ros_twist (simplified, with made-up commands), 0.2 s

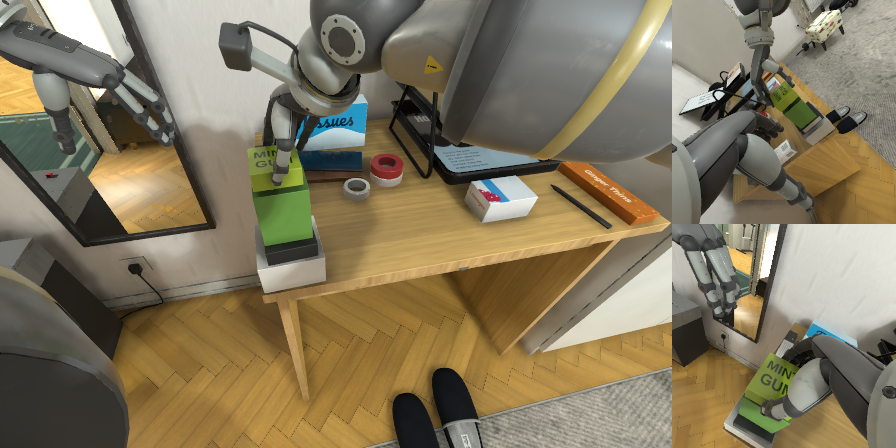R 574 278 950, -27 21 -94, 67 75 -2, 55, tips 13 5 105, 18 73 105, 3 73 105, -11 73 102, -23 70 92. L 473 416 981, -2 2 -100, -74 67 2, 81, tips 13 11 103, 18 -89 104, 3 -90 105, -10 -90 102, -24 -88 86. Camera 352 44 1157, 59 38 -71, 55 -84 0

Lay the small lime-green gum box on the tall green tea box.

right_twist: {linear: {x: 0.000, y: -0.002, z: -0.033}, angular: {x: 0.00, y: 0.00, z: 0.00}}
right_gripper: {position: 0.040}
right_thumb: {thumb_x: 0.000, thumb_y: 0.000, thumb_z: 0.000}
right_index: {index_x: 0.000, index_y: 0.000, index_z: 0.000}
right_middle: {middle_x: 0.000, middle_y: 0.000, middle_z: 0.000}
right_ring: {ring_x: 0.000, ring_y: 0.000, ring_z: 0.000}
right_little: {little_x: 0.000, little_y: 0.000, little_z: 0.000}
left_twist: {linear: {x: 0.000, y: 0.000, z: 0.000}, angular: {x: 0.00, y: 0.00, z: 0.00}}
left_gripper: {position: 0.080}
left_thumb: {thumb_x: 0.000, thumb_y: 0.000, thumb_z: 0.000}
left_index: {index_x: 0.000, index_y: 0.000, index_z: 0.000}
left_middle: {middle_x: 0.000, middle_y: 0.000, middle_z: 0.000}
left_ring: {ring_x: 0.000, ring_y: 0.000, ring_z: 0.000}
left_little: {little_x: 0.000, little_y: 0.000, little_z: 0.000}
